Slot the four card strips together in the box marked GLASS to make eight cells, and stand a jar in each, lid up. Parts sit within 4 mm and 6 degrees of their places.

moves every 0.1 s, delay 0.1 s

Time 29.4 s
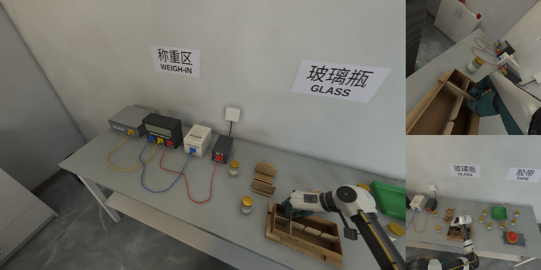C540 R586665323489599506409487540000t515539624i524552626m506553625r490541559l480538554e602618235

hold
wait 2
R499499499t501507498i499496499m500498499l499500500
Rt500501500i500499500m500499500l500500501
Rt500498500i500502500m500502500l501500500
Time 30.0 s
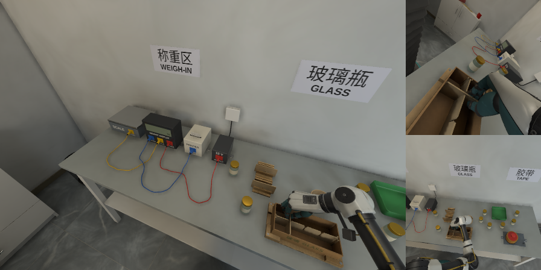C540 R586666323489599506409488540000t515539625i524553626m506554625r490541559l479538554e602619234

Rt500496500i500505500m500504500l501500500
R499497500t500490500i501512500m500511500r500500502l500500501
R499494500t500487499i500515499m500513500
R499486500t500491499i500511499l500500502
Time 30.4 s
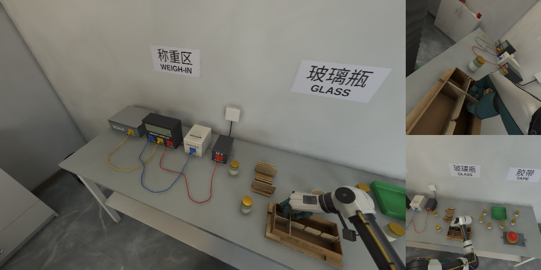C540 R586666322489599506409488540014t515532625i524561626m506561625r490541560l479538555e602619234

R499477500500501500500t500496500i499505500r500500502
R499469501500506500500l501500502
R498466502499513500500r500500502
R496469508499522499500r500500502
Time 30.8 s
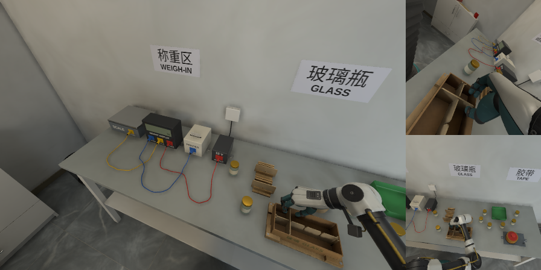C540 R586657323490599507411488545028t515525624i523569626m506568625r490541562l479538557e606614233

R494474514499529499500r500500502l500501501
R491482521500533500500r500500502
R490488525500535500500r500500502l500501501
R490493527499535500500
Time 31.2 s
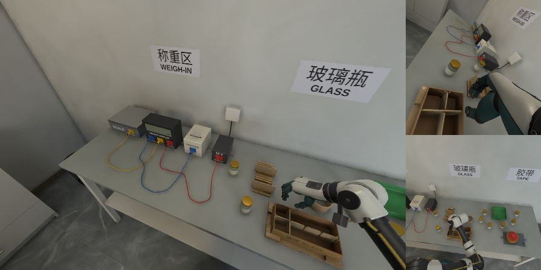C540 R584648329493599509435489575028t515525625i523569626m506568625r490541564l479538558e608612229

R490496528499534499500
R490498529499534499500l500500501
R490500529499535499500
R490501528499535499500
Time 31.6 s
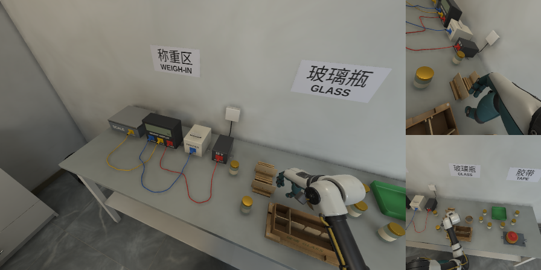C540 R581647340498599510476490597028t515525625i523569626m506568625r490541565l479539559e587629237

R489502527498535499500
R490506526498535499500
R490510523498532498500
R493516515499521498500
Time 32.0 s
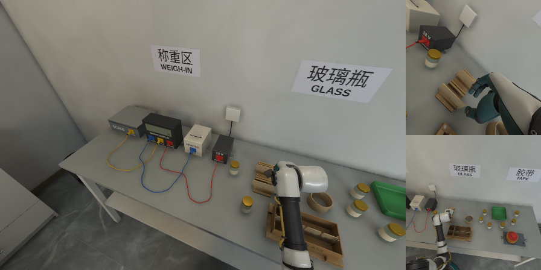C540 R579649351503600507528492596028t515525625i523569626m506568625r490541565l479539560e553636255

R496519506
R499515500
hold
R498500499500500500500
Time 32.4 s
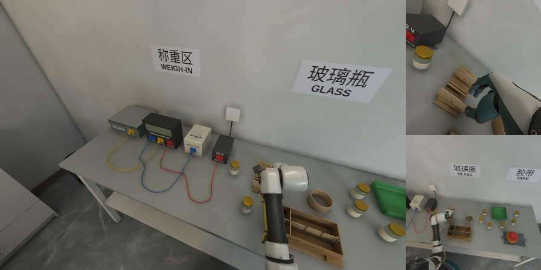C540 R578655353504600507536492593028t515526625i523569626m506568625r490541565l479539560e549636255

hold
hold
hold
R499505500t500506500i500494500m500496500
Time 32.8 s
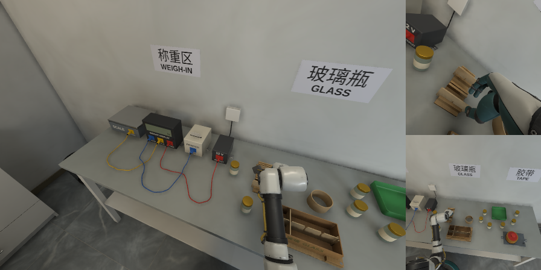C540 R578655353504600507536492593028t515525625i523569626m506568625r490541566l479539560e548636255

R499513500
R499518499t500505500i500494500m500496500
R499517499t500505500i500494500m500496500
R499514500t500505500i500494500m500496500
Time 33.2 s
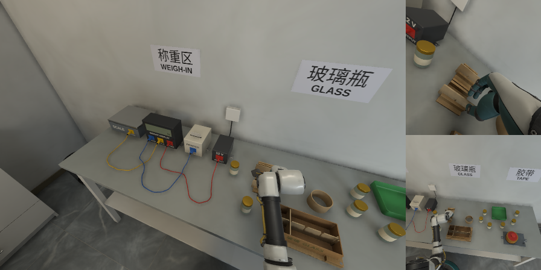C540 R578660353504600507535492593017t515531625i523562626m506564625r490541566l479539560e548636254

R499511500t500505500i500494500m500496500
R499506499t500505499i500493499m500495500
Rt500505499i500493499m500496500
Rt500504500m500495500
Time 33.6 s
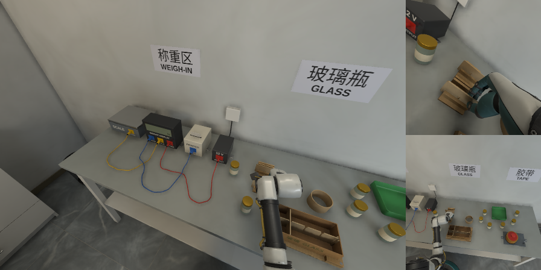C540 R578665353504600507536492593004t515537624i524554625m506558625r490541565l479539560e548637252

Rt500499500i500500499m500495500
Ri500501500m500495500
Rt500501500i500499500m500498500
Rt501508498i499496499m500499499l500500499
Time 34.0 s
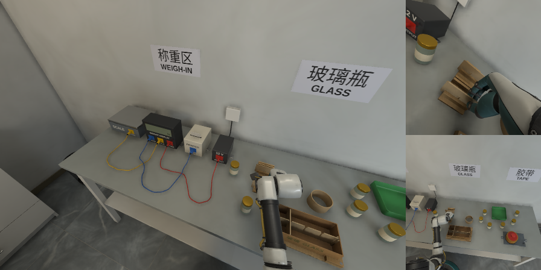C540 R578665353504600507536492593002t515536624i524554625m506553625r490541565l479539560e548637252

Rt501513496i498493498m500497498r500500497l501500498
Rt502516495i498492497m500495497l501500497
Rt501514495m500495497r500500497
Rm500494497r500500497l501500497
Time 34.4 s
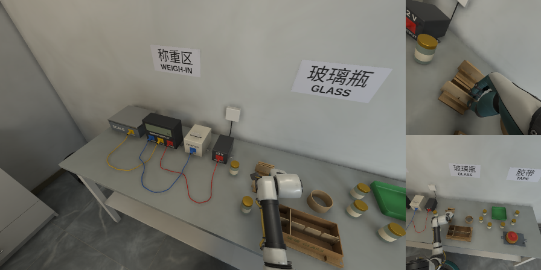C540 R578665353504600507536492593000t515540624i524553626m506553625r490541563l479539557e548637252

Ri498492497
Rr500500497l500500498
Rl501499499
hold
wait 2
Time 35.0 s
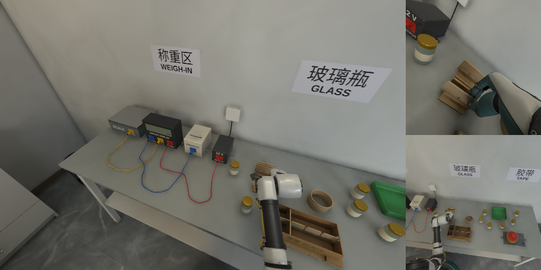C540 R578665353504600507536492593000t515540624i524553626m507553625r491540559l480538554e548637252

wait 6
R499488500
R499476500
R499460500
R500452498500498500500
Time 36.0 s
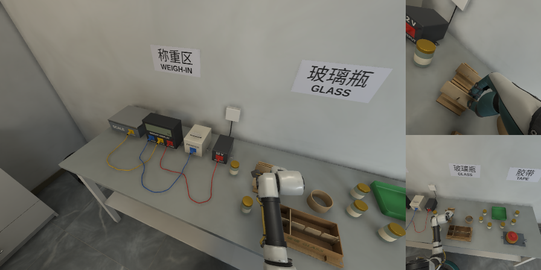C540 R578657353504600507536492593000t515540624i524553626m507553625r491540559l480538554e548636254

R505454493500489500500
R512464486499479500500
R520478478500472500500
R524486473500470500500
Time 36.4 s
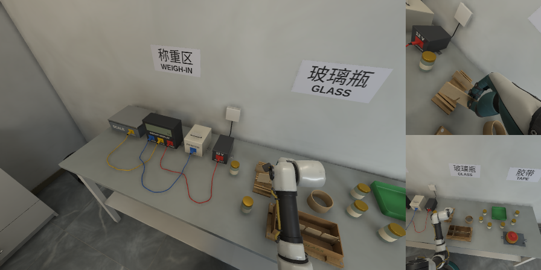C540 R582643349503600508513492599000t515540624i524553626m507553625r491540559l480538554e564635253

R524494471500470500500
R522497472500470500500
R521499472500471500500
R522498472500471501500
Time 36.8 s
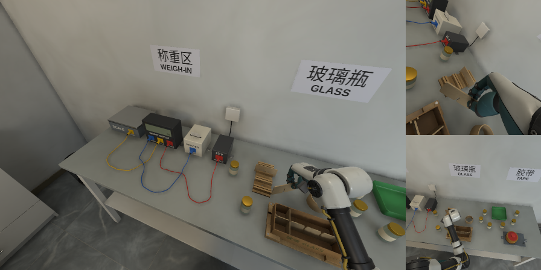C540 R590642340501600508478492597000t515540624i524553626m507553625r491540559l480538554e589627241

R523499472499472501500
R524499472499471501500
R525499472500470501500
R527499472500469501500
